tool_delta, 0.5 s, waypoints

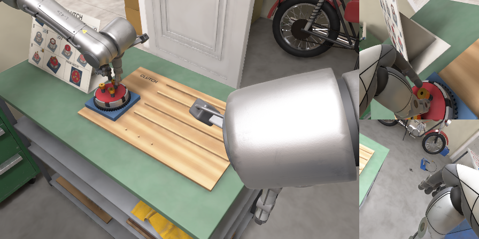R 144 355 219, 0 100 0, 76 0 65, 104, tips 9 -10 133, 25 112 135, 7 113 135, -11 113 131. L -230 563 755, 0 100 0, 71 0 -70, 13, tips 15 -30 134, 16 -72 136, 7 -47 80, -11 -43 71. Camera 659, -1 71 71, 100 2 0

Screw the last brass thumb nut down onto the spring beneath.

R500500500 L500504503500499473499t500500500i500502500m500500500r500500500
